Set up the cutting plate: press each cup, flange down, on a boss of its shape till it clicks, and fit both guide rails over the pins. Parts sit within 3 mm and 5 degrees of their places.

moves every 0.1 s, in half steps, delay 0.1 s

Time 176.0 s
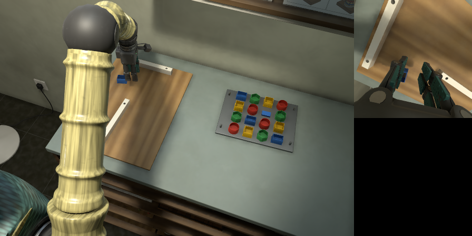C555 R454747483500600500492500400038e452614390

R457512522500498500500e481518518
R465512517
R480508509501498502500
hold
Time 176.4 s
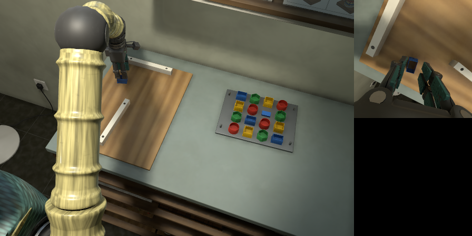C555 R445750488500600500493500400038e449618393

R498498501
hold
hold
hold
hold
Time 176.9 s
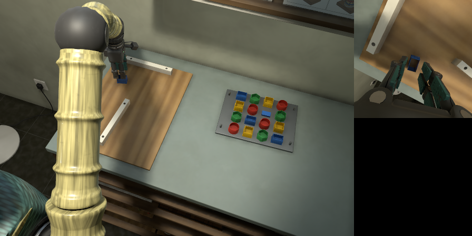C555 R445750488500600500494500400038e449618393

R502500499
hold
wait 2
R500512500500502500500
R499524498
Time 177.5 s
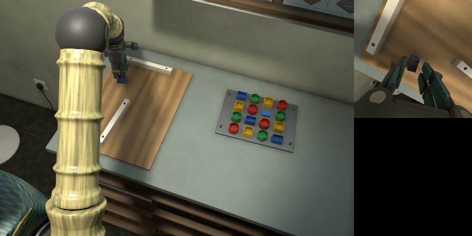C555 R445750488500600500494500400038e449618393

R499532498
R500530500
R499524498
R498516501
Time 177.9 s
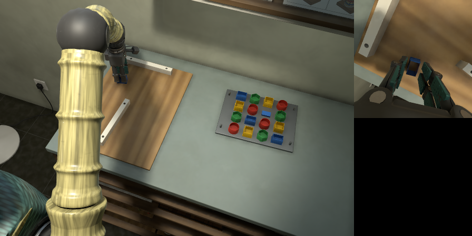C555 R445756488500600500493500400038e449621396

R498508501
hold
R499500498500500500487
hold
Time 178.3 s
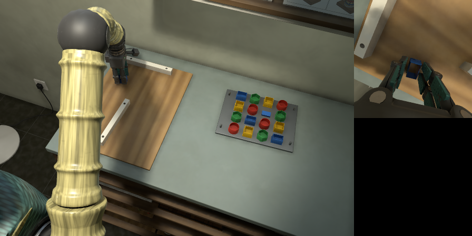C555 R445758488500600500493500400038e448622396

R500500500
hold
hold
R500494500
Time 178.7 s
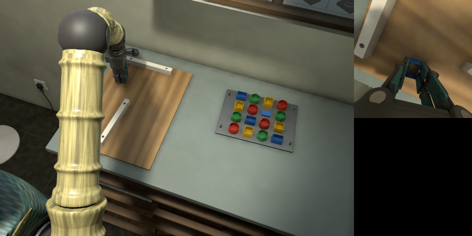C555 R445758488500600500493500400026e448622396

R499484498
R499472498
R502464499
R514460495
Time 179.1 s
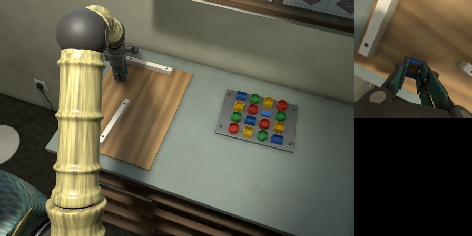C555 R445753488500600500493500400027e448619394

R530462491500502500500
R550470485e534480479
R566482479500504500500e544482479
R582490475e550486480
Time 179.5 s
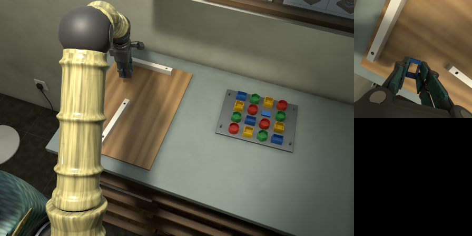C555 R455747485500600500491500400027e455614390

R595492473499504498500e556486478
R600494469499504498500
R600496469500504500500
R600498469500504500500
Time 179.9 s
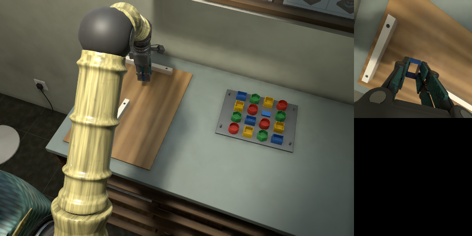C555 R476745478500600500489500401027e467612385

R600498469500506500500
R600496469
R600498469499504498500e559500476
R600498469499504498500
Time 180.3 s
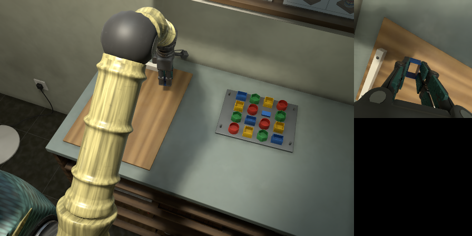C555 R498745472500600500485500401027e480611380

R600498469499504498500
R600496469500504500500
R599496470500506500500e558506474
R600498469e557508473
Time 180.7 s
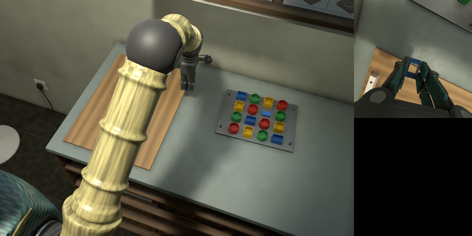C555 R520744465499600500482500402027e493612374

R600500469499504498500e553510475
R600498469499504498500
R599496470502504499500
R600498469502506499500
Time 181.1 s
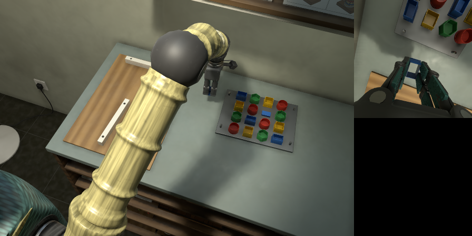C555 R542744458500600500479500402027e505615369

R600498469
R600500469499504498500e552522476
R599502470499504498500
R600504469500506500500
